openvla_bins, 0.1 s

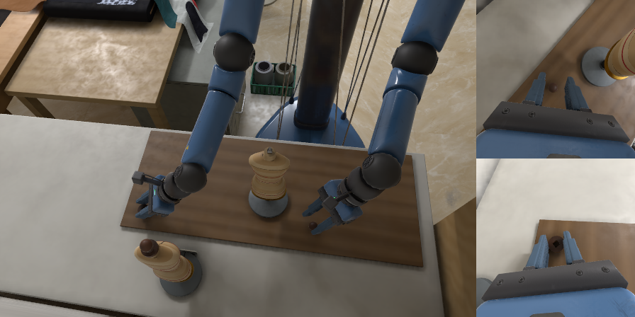R -265 137 924, -68 42 60, -10 -87 48, 31. L 189 157 836, -48 59 65, -36 -81 46, 39. Base. Camera 891, -6 -48 -88

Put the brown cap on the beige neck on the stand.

133 122 117 129 128 126 63 128 128 128 128 128 128 105 128 128 128
